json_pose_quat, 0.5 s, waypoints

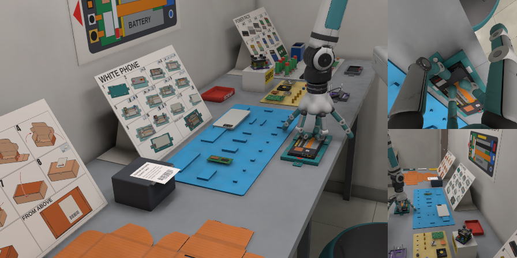R 365 126 16, 0 0 -100, 30 95 0, 23, tips 0 -19 131, 101 -33 138, 13 16 132, -11 16 132, -101 -33 138. Base. Camera 519 1361 576, 16 -90 -39, -99 -15 -6
{"arm": {"position": [0.365, 0.126, 0.016], "rotation": [0.003, -0.152, -0.988, -0.002], "gripper": 0.023, "thumb": [0.000, -0.019, 0.131], "index": [0.101, -0.033, 0.138], "middle": [0.013, 0.016, 0.132], "ring": [-0.011, 0.016, 0.132], "little": [-0.101, -0.033, 0.138]}, "base": [0.000, 0.000, 0.000]}

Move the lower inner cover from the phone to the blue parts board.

{"arm": {"position": [0.366, 0.126, 0.020], "gripper": 0.021, "thumb": [0.000, -0.018, 0.131], "index": [0.099, -0.032, 0.139], "middle": [0.011, 0.015, 0.131], "ring": [-0.011, 0.015, 0.131], "little": [-0.101, -0.033, 0.139]}}
